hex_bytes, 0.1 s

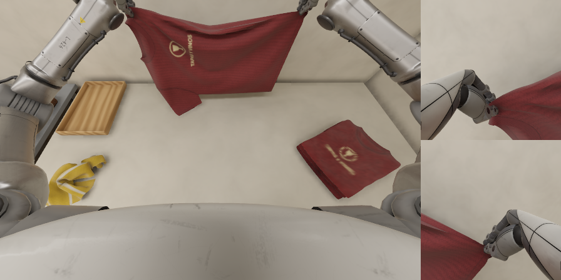R 321 227 657, -1 87 49, -1 -49 87, 0, tips 17 40 135, 25 53 135, 8 52 136, -11 51 132. L -279 233 658, 0 87 49, 0 49 -87, 0, tips 16 -37 134, 25 -53 135, 7 -53 137, -11 -51 132. Base. Head 0 60. Camera 675, 0 87 49, 100 0 0

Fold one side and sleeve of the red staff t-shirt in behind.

80587A7CF7D77FF7FCFFF8008008008008008008008008008008008008027837CC830801805FFF800800800800800800800800800800800800800800800800800
